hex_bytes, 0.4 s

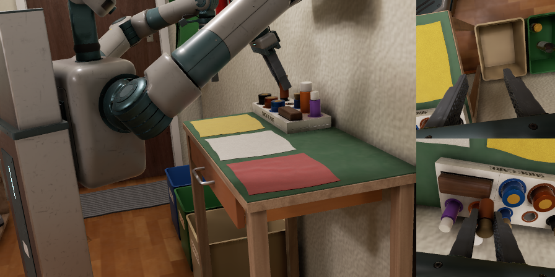R 204 272 1478, 40 91 8, -22 1 98, 25. L -9 268 1724, 0 100 0, -22 0 98, 60. Base. Camera 1176, -2 27 96, 100 9 0

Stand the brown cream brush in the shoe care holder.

7EDBBC80A800800800DE0802804801800800800885800800800
